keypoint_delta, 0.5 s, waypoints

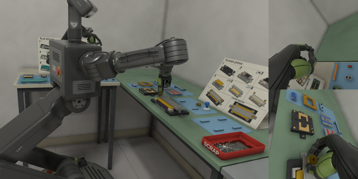R 179 351 1176, 1 100 -1, 15 1 99, 26, tips 16 27 123, 23 69 125, 6 67 124, -10 40 65, -21 39 59. L -281 173 1602, 17 94 30, -49 34 -80, 0, tips 33 -78 94, 29 -110 121, 5 -40 64, -10 -37 59, -22 -38 55. Base. Camera 403, 2 28 96, 100 -8 0

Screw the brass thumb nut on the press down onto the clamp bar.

R500500499513500529486499475t504538483i498481494m499481492r500500495l501501497 L501499500499501499499501499t500500501i500500500m500500500r500500500l500500500 B500500500
